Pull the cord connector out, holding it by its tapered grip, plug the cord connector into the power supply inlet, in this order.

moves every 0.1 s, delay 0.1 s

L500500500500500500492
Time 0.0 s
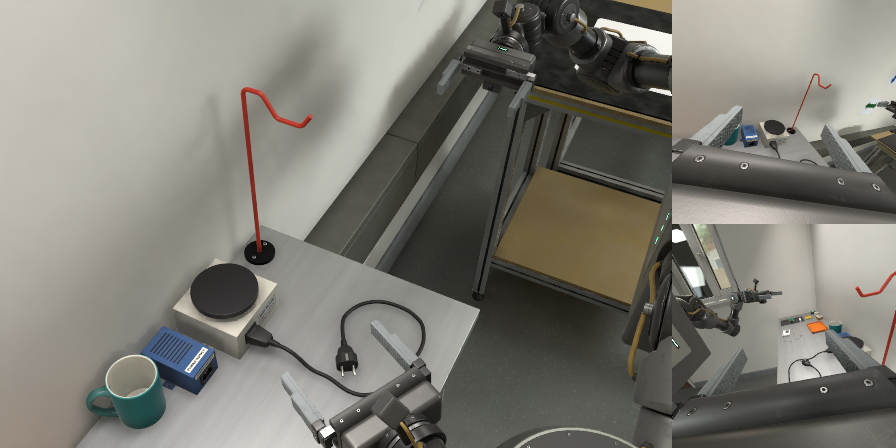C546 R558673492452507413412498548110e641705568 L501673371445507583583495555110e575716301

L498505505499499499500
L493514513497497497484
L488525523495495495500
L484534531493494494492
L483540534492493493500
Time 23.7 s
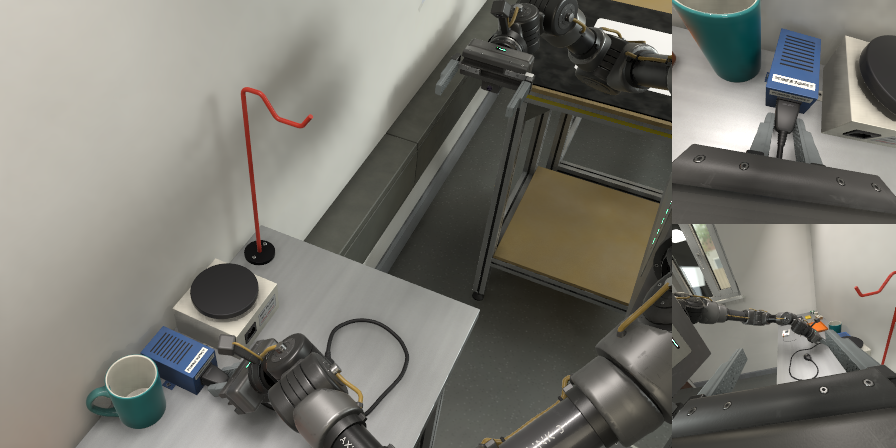C546 R558674492452507412412499548110e641705568 L455758415436569533546500589027e530706334

L505498497500500500515
hold
hold
R501500501 L500500502
L501498502500500499518
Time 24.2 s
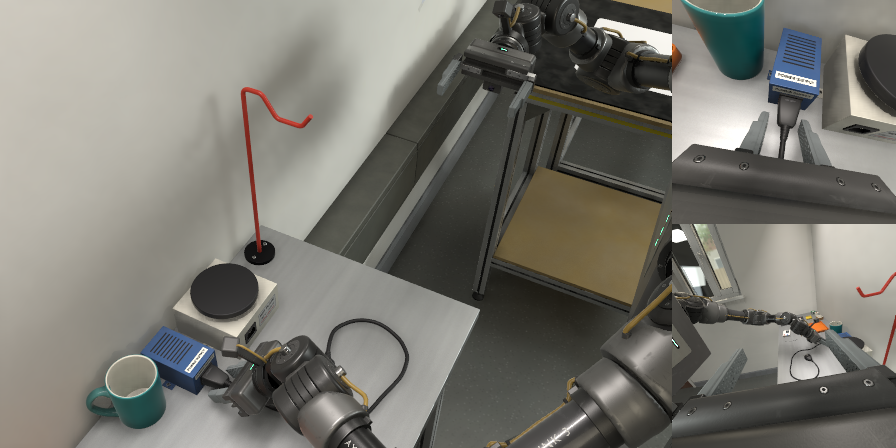C546 R559673491452507412412498548110e641705568 L457757414436569533546500589042e531706333

L506492499
R501500500 L513482493499500498519
L520474489499500497500
L522468487499500497500
L522469488498500497500
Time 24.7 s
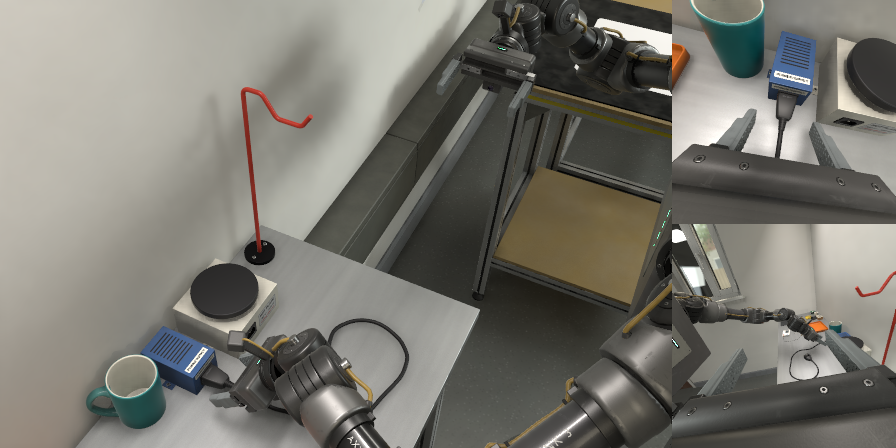C546 R558673492452507413412498548110e641705568 L461751412438571533546500589075e530703330

L518473490498500497500
L514481493
L509488495499500498500
hold
hold
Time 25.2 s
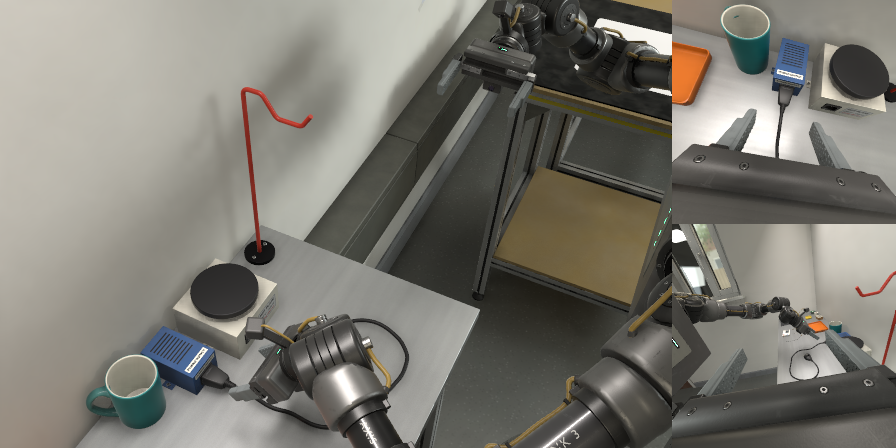C546 R559673492452507412412498548110e641705568 L470740408440574531546500589075e529696326

hold
hold
hold
hold
hold
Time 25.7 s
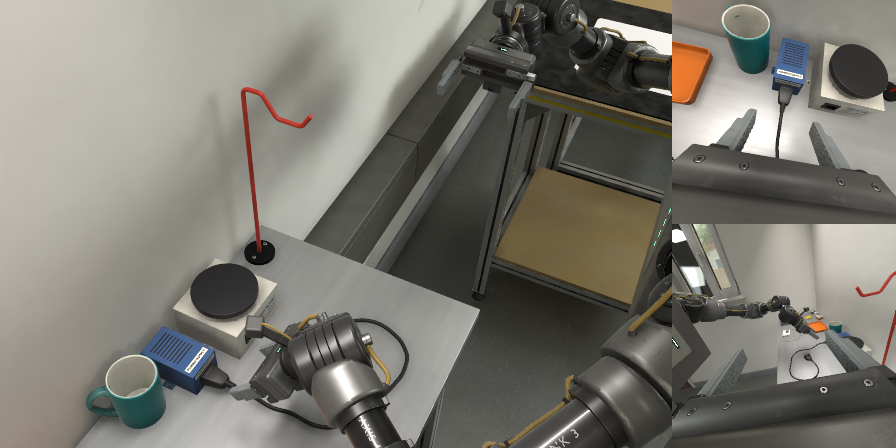C546 R558673492452507412412498548110e641705568 L470740407441575531546500589075e528695326

hold
hold
hold
hold
hold
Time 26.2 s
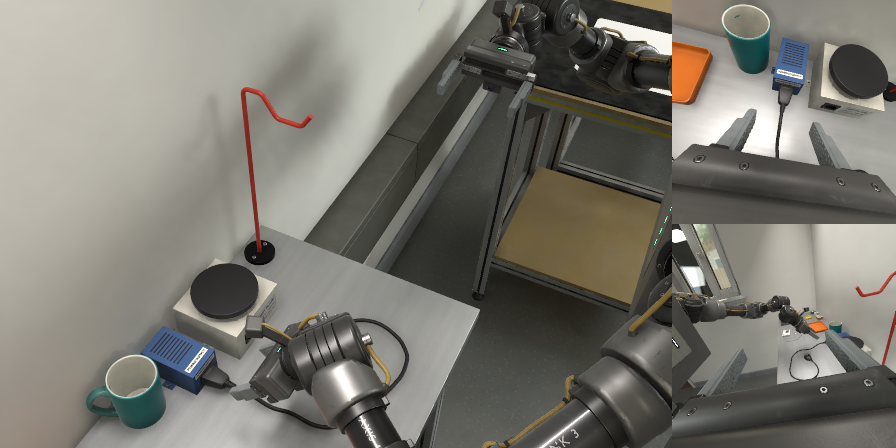C546 R558673492452507412412498548110e641705568 L470739407441575531546500589075e528695326

done
